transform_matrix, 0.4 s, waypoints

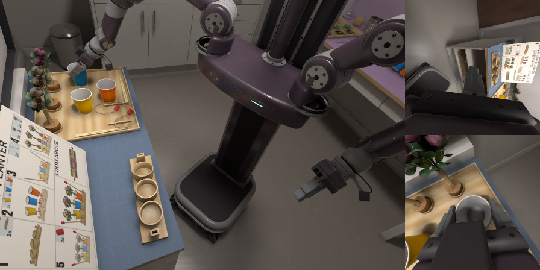R 335 -707 84, 47 -50 -73, -73 -69 0, 76. L 246 325 180, 64 -31 -70, 45 -59 67, 0. Base. Camera 729 242 762, -58 -34 -75, -64 76 15
right matrix: 0.498 -0.727 0.472 0.335 -0.529 -0.686 -0.499 -0.707 0.687 -0.001 -0.726 0.084; gripper: 0.076
left matrix: 0.624 0.451 0.638 0.246 0.745 -0.590 -0.311 0.325 0.237 0.669 -0.704 0.180; gripper: 0.000
base: 0.000 0.000 0.000

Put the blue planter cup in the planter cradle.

right matrix: 0.498 -0.727 0.472 0.335 -0.528 -0.686 -0.500 -0.707 0.688 0.000 -0.725 0.086; gripper: 0.072
left matrix: 0.624 0.451 0.638 0.246 0.745 -0.590 -0.311 0.325 0.236 0.670 -0.704 0.180
